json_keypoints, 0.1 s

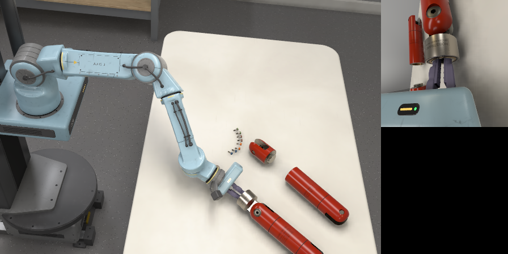R 795 -311 30, 86 -33 -39, -51 -50 -70, 7. Base. Camera 627 -1206 1317, -1 67 -74, 99 8 6
{"arm": {"points": [691.7, -271.9, 77.0, 801.9, -304.2, 39.6, 788.1, -317.9, 20.6]}, "base": [0.0, 0.0, 0.000]}

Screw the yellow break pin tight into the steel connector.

{"arm": {"points": [685.7, -280.2, 62.7, 800.6, -307.9, 38.8, 791.3, -316.5, 17.2]}, "base": [-0.1, 0.0, 0.000]}
